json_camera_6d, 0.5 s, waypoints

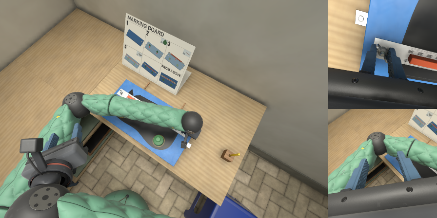R -268 67 408, -33 -50 80, 90 -41 12, 55. L 115 126 787, 2 35 94, -85 -49 20, 21. Camera 820, -2 -35 -94
{"right": {"position": [-0.268, 0.067, 0.408], "rotation": [-0.267, -0.765, -0.586, 0.904, -0.410, 0.123], "gripper": 0.055}, "left": {"position": [0.115, 0.126, 0.787], "rotation": [-0.530, 0.798, -0.286, -0.848, -0.490, 0.203], "gripper": 0.021}}

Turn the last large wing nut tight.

{"right": {"position": [-0.267, 0.067, 0.408], "rotation": [-0.257, -0.767, -0.588, 0.907, -0.402, 0.128], "gripper": 0.055}, "left": {"position": [0.115, 0.126, 0.787], "rotation": [-0.963, 0.257, -0.075, -0.267, -0.900, 0.344], "gripper": 0.001}}
